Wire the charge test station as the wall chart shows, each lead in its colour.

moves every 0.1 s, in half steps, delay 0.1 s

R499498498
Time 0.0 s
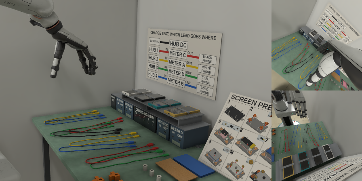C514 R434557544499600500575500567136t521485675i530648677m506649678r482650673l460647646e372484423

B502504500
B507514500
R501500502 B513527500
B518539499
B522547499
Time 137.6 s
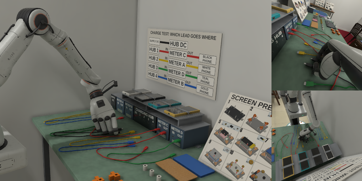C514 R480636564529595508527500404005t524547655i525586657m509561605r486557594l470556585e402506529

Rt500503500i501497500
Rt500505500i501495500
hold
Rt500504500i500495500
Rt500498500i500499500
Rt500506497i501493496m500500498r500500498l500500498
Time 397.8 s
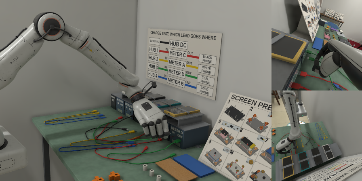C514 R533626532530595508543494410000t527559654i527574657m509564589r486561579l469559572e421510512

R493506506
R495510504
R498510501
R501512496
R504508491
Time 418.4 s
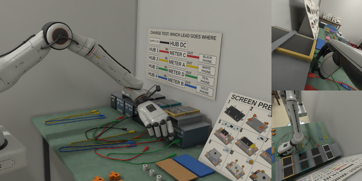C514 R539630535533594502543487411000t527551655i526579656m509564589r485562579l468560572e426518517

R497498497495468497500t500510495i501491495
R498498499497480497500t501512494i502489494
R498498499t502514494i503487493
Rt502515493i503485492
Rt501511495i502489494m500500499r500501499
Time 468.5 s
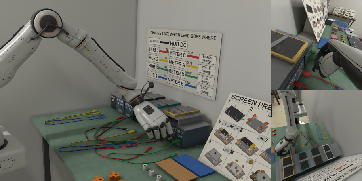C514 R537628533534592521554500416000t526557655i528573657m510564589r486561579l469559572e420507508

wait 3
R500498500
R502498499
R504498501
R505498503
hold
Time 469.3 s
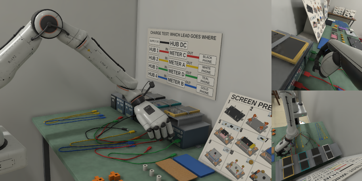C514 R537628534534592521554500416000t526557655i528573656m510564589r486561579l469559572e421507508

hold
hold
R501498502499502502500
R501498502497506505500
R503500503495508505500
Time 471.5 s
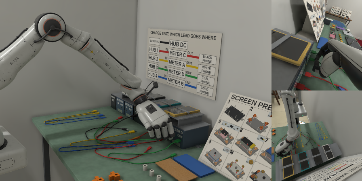C514 R538628534531594517549500413000t525558655i527573656m510564589r486561579l469559572e423510510

R505496505
R507496504
hold
hold
hold
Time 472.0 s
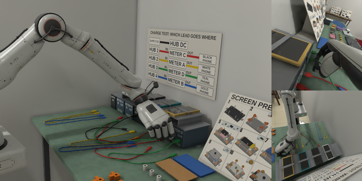C514 R538628534531594517549500413000t525558655i527573656m510564589r486561579l469559572e423510510

R506498507
R507498510
R509498510
R510496506
R501502496i503483489
hold
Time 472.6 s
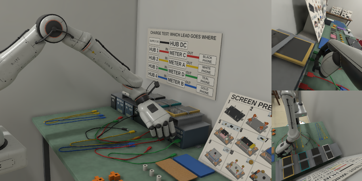C514 R540628536530594517550500413000t526557655i528573657m510564589r486561579l469559572e424511511

hold
Rt502518490i504484490m500500499
Rt501514493i502488493r499501499l500501499
Rt501510495i502492495
hold
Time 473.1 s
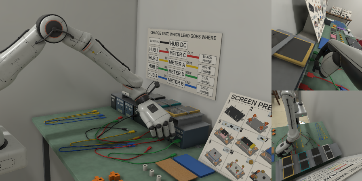C514 R540628536531594517550499413000t525557656i527573657m510564589r486561579l469559572e424511511

Rt501511494i502491494l501500500
Rt501512494i502489494
Rt500510495i501491495
Rl500499501
Rt500512493i501489493
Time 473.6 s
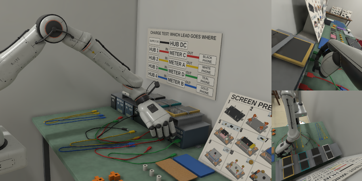C514 R540628535531594517550499413000t525556656i527574657m510564588r485561579l469560571e424511511

Rt501510495i502491495
Rl501500500
hold
hold
hold
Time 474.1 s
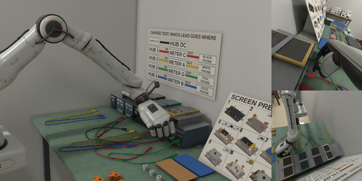C514 R540628535531594517550499413000t525556656i527574657m510564588r485561579l468559572e424511511

hold
hold
hold
R498498499498502501500
R493498498491506498500
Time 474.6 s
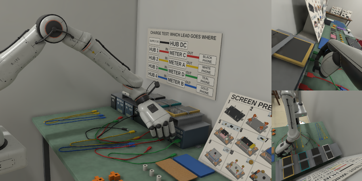C514 R540628535530594517549499413000t525556656i527574657m510564588r485561579l468559572e424511511

R489498499482510495500m500500501r500500501
R491498498486508496500t501506496i501495496m500499504r500499502l501499502
Rt500499497i499504498m499497510r500497509l502497508
Rt499494498i498509499m499500511r500498509l501498508
R495500497t499494499i498510500m500500507r500498506l501498509
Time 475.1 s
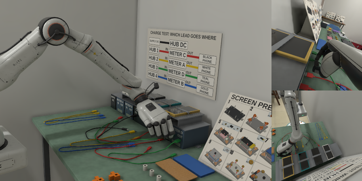C514 R539628535533594507545491411000t525555655i527575656m509562593r485560582l469558575e424514515

Rt499493501i499507501m500500503r500500503l501499506
Rt500497501m500500503r500500503
Rt500499500m500500503r500500503
Rt500501500m500500503r500500503
Ri500499500m500500503r500499502
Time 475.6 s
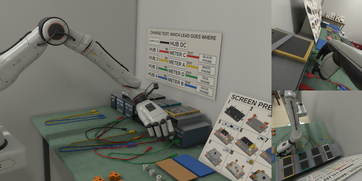C514 R538628535533594507545491411004t524548655i525585657m509562602r486558591l470556585e424514514

Rr500499502
hold
hold
R501504504489506497500
R504510507480510495500
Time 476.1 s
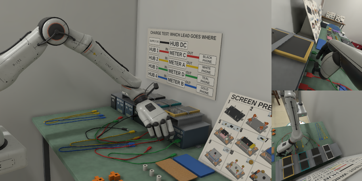C514 R538628535533594507545491411003t524549655i525584657m509562605r486557594l470556585e424514514

R503510510484508496500
hold
hold
hold
hold
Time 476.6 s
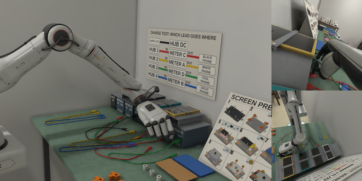C514 R539630535535593496540481410003t524549655i525584657m509562605r486557594l470556585e427519519

hold
hold
hold
hold
hold
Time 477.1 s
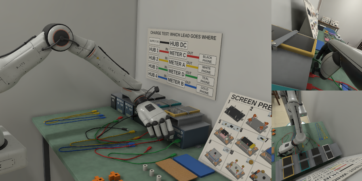C514 R539630535535593496540481410003t524549655i525584657m509562605r486557594l470556585e427519519

hold
hold
hold
hold
hold
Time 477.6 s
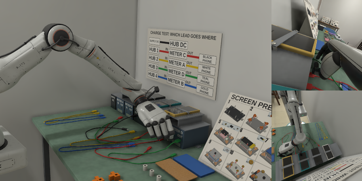C514 R539630535535593496540481410003t524549655i525584657m509562605r486557594l470556585e427519519

hold
hold
hold
hold
hold
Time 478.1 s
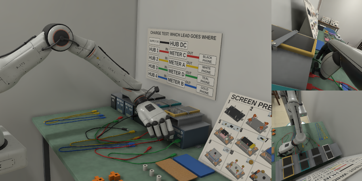C514 R539630535535593496540481410003t524549655i525584657m509562605r486557594l470556585e427519519

hold
hold
hold
hold
hold
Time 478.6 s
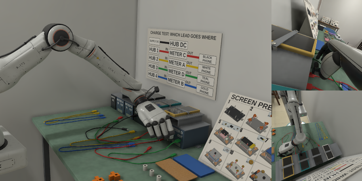C514 R539630535535593496540481410003t524549655i525584657m509562605r486557594l470556585e427519519

hold
hold
hold
hold
hold
hold
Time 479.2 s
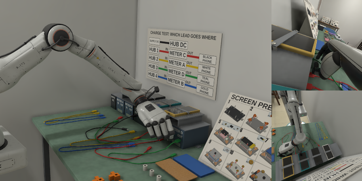C514 R539630535535593496540481410003t524549655i525584657m509562605r486557594l470556585e427519519

hold
hold
hold
hold
hold
hold
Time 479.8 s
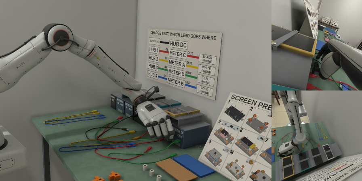C514 R539630535535593496540481410003t524549655i525584657m509562605r486557594l470556585e427519519

hold
hold
hold
hold
hold
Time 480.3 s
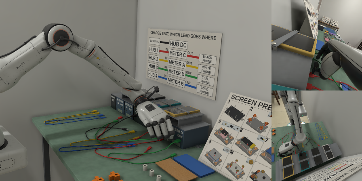C514 R539630535535593496540481410003t524549655i525584657m509562605r486557594l470556585e427519519

hold
hold
hold
hold
hold
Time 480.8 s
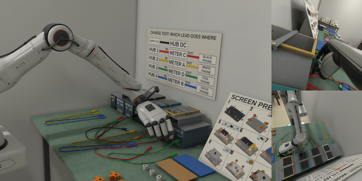C514 R539630535535593496540481410003t524549655i525584657m509562605r486557594l470556585e427519519

hold
Rt500501500i500499500
Rt500505500i500495500
hold
Rt500504500i501495500
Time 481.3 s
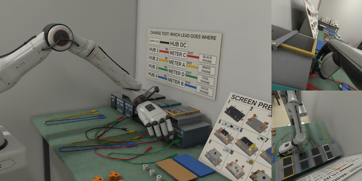C514 R539630535535593496540481410000t524552655i526582657m509562605r486557594l470556585e427519519

Rt500503500i501495500
Rt500503500i500495500
Rt500504500i500495500
Rt500505499i500494499
Rt500501499i501494498
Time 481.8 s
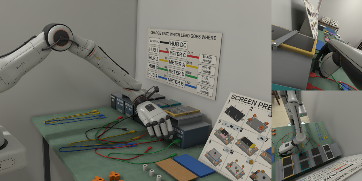C514 R539630535535593496540481410000t524555656i526577658m509562605r486557594l470556585e427519519

Rt501506497i501494497r500500499l500500499
R499500498t502513493i503488493m500500496r500501496l500500497
Rt503520489i504482488r500500496l501500496
Rt502520489i503482488m500500495r500500496l501501496
Rm500500495r500500496l501501496
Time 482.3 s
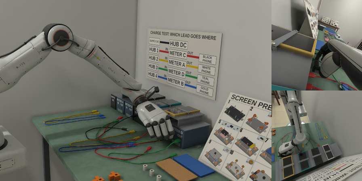C514 R539630535535593496540481410000t525556655i528574657m509562602r486557590l470556582e427519519

Ri503484490r500501496
Rm500500496r500501496l501501497
Rm500500496r500501496l500501497
Rm500500496r500501496l500501497
Rm500500496r500501496l500501497
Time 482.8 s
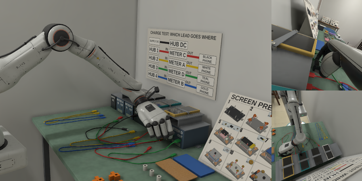C514 R539630535535593496540481410000t525558654i527574656m509562595r486558584l470557577e427520519

Rm500501496l500501497
Rr499502498
Rm500502498r499502498
Rl500501499
Rr500501499
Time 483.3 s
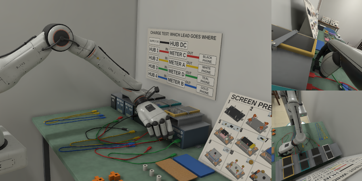C514 R539630535535593496540481410000t525558654i527574656m509564589r486560580l469559573e427520519

hold
hold
hold
hold
hold
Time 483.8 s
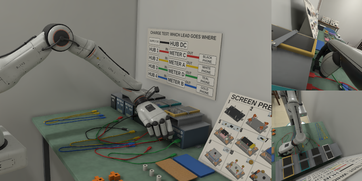C514 R539630535535593496540481410000t525558654i527574656m509564589r486561579l469560572e427520519

hold
hold
hold
hold
hold
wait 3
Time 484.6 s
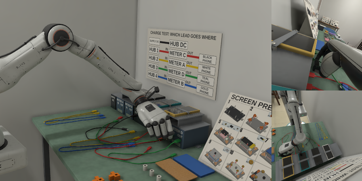C514 R539630535535593496540481410000t525558654i527574656m509564589r486561579l469560572e427520519

hold
hold
hold
R495498497
R492498494
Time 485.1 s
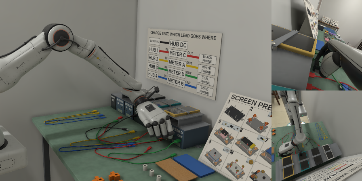C514 R539630535535593496540481410000t525558654i527574656m509564589r486561579l469560572e427519519

R490496493
R490498493
hold
R492498494
hold
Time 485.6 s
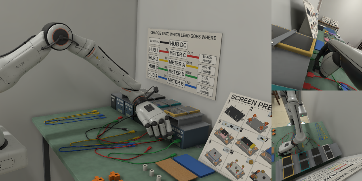C514 R538630535535593496540481410000t525558654i527574656m509564589r486561579l469560572e426518519

hold
hold
hold
hold
hold
